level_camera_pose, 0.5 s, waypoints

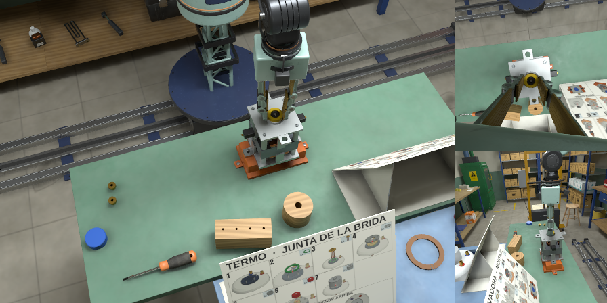R 96 1054 793, 0 100 0, 100 0 4, 41. Base. Camera 1286, -2 85 53, 100 3 0
R524764448500600500600500504041 B500500500

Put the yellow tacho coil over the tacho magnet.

R524764448500600500600500504056
